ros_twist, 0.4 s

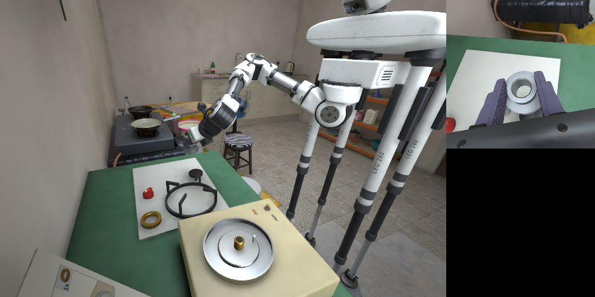R 708 -237 150, 22 -73 -65, -95 -30 1, 36. Base. Camera 937 440 471, -43 -79 -44, -88 47 3

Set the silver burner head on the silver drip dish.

twist: {linear: {x: 0.019, y: 0.184, z: 0.041}, angular: {x: 0.01, y: 0.00, z: 0.96}}
gripper: {position: 0.026}
cmd_vel: {linear: {x: 0.000, y: 0.000}, angular: {z: 0.000}}
